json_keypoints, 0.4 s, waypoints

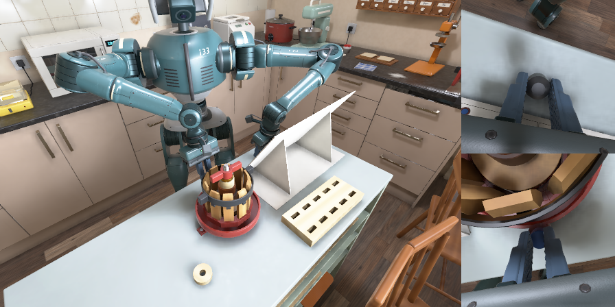R 442 12 86, 18 11 -98, 50 -87 0, 14. L 277 238 18, -21 -15 -97, -57 82 0, 25. Base. Camera 996 3 617, -77 13 -63, 18 98 -2
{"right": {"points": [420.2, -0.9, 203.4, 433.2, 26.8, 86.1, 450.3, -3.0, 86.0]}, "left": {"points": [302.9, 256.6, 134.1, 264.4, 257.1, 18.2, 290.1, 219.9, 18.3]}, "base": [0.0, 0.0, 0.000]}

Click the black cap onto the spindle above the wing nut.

{"right": {"points": [420.1, -1.1, 202.5, 436.8, 20.4, 85.2, 446.8, 3.0, 85.1]}, "left": {"points": [302.9, 256.7, 133.9, 272.0, 246.8, 18.0, 283.4, 230.4, 18.1]}, "base": [0.5, -0.5, 0.000]}
